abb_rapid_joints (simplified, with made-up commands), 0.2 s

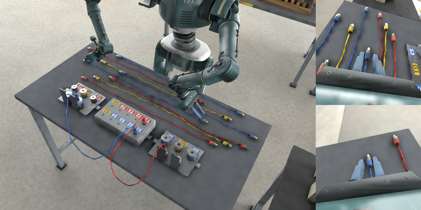R joints 65 65 -117 110 32 -95 -25, 313 -478 45, 4 -77 -64, -100 -5 0, 26. L joints 78 28 -132 108 63 -100 4, 318 297 41, 0 76 -65, 100 0 0, 26. Torso joints 492. Base. Camera 1171 571 1069, -57 -35 -74, -55 83 3
T_ROB_R: MoveAbsJ [65.5,65.1,-117.0,110.2,31.7,-95.0,-24.7], v10, fine, tool0;
T_ROB_R: g_MoveTo 26.4;
T_ROB_L: MoveAbsJ [77.6,28.4,-131.8,107.6,62.8,-100.1,3.6], v10, fine, tool0;
T_ROB_L: g_MoveTo 25.8;
Set_torso [492.5];
Set_base [0.0,0.0,0.0];

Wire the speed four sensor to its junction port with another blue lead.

T_ROB_R: MoveAbsJ [63.7,65.0,-117.8,107.3,29.6,-91.4,-25.0], v100, fine, tool0;
T_ROB_L: MoveAbsJ [76.2,29.2,-133.1,105.3,60.6,-97.8,2.5], v150, fine, tool0;
